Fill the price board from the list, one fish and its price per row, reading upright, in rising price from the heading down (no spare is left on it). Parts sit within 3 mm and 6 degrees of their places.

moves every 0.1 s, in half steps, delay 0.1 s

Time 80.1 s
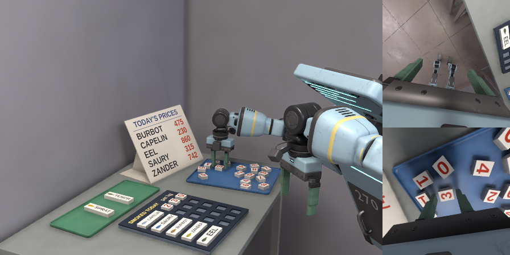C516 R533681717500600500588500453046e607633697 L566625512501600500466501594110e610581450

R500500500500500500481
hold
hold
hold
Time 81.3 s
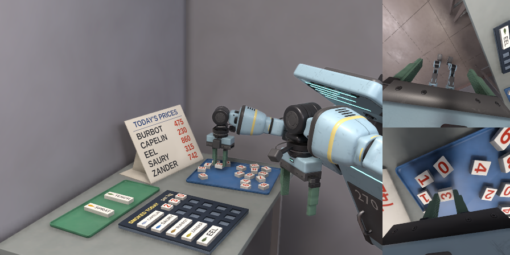C516 R533676716500600500588500452033e606632697 L566625512501600499466501594110e610581450

R479464441
R469476418
R463488401
R458494392
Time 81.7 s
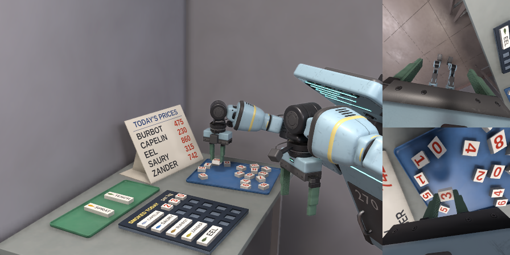C516 R528669702500600500588500453033e601628696 L567625512501600499466501594110e610581450

R457498388
R457500386
R457502384
R457500384
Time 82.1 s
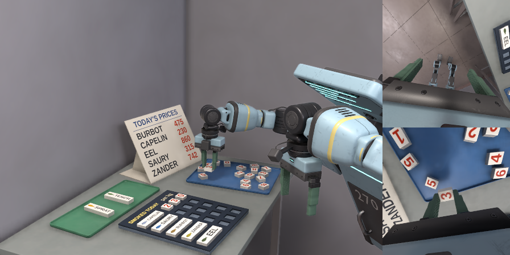C516 R518669678500600500588500453033e591617693 L566625512501600499466501594110e610581450

R457500386e432436462
R457502386e427444451
R455502384e426452443
R455500384e427456435
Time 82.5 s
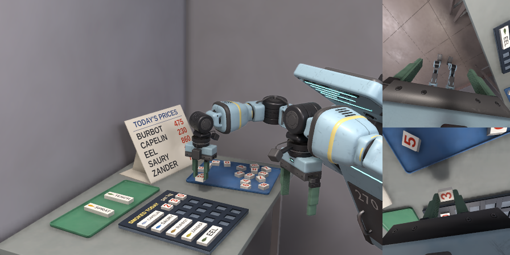C516 R509669653500600500588500452033e576604683 L566625512501600499466501594110e610581450

R455504384
R457508386
R460512395
R464516407
